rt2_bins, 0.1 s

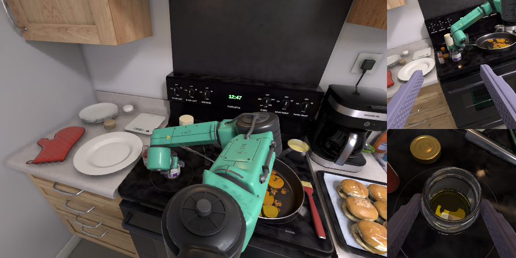R 240 -605 967, 5 -65 -76, -100 -9 1, 80. L 423 83 1297, -27 -95 -18, -94 30 -15, 80. Camera 67 -88 1512, 13 -82 -56, -99 -16 0

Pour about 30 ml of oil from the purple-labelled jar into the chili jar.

0 129 126 125 128 128 128 0 128 128 128 128 128 128 0
